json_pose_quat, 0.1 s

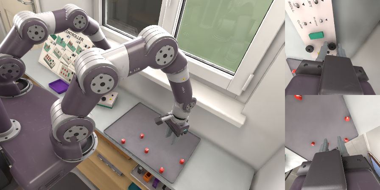R 404 -371 860, 0 0 -100, -39 -92 0, 32. L 501 108 801, 0 0 -100, 100 9 0, 32. Base. Camera -137 -519 1507, 66 41 -63, 60 -79 13
{"right": {"position": [0.404, -0.371, 0.860], "rotation": [0.001, -0.980, 0.199, 0.000], "gripper": 0.032}, "left": {"position": [0.501, 0.108, 0.801], "rotation": [0.001, -0.673, -0.739, 0.000], "gripper": 0.032}, "base": [0.000, 0.000, 0.000]}

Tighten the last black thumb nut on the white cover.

{"left": {"position": [0.501, 0.109, 0.801], "rotation": [0.001, -0.675, -0.738, -0.001]}}
